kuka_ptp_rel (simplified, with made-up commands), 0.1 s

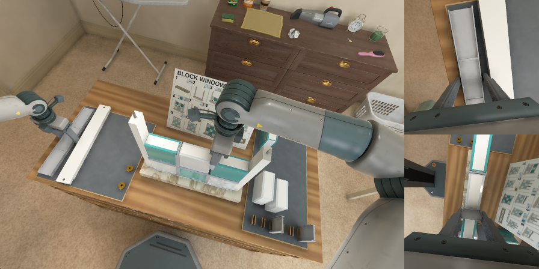R joints 110 29 -99 113 -73 84 -9, 521 -89 316, 0 0 -100, 100 3 0, 56. L joints 91 72 -121 92 -91 59 -159, 516 575 22, 0 0 -100, 3 -100 0, 70. Torso joints 795. Base. Camera 257 -59 878, 49 5 -87, 27 -96 10

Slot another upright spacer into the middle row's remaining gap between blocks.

R: PTP_REL {A1 -1.05, A2 0.02, A3 -0.58, A4 0.36, A5 -1.32, A6 -0.72, A7 0.35}
R: GRIP(46.1)
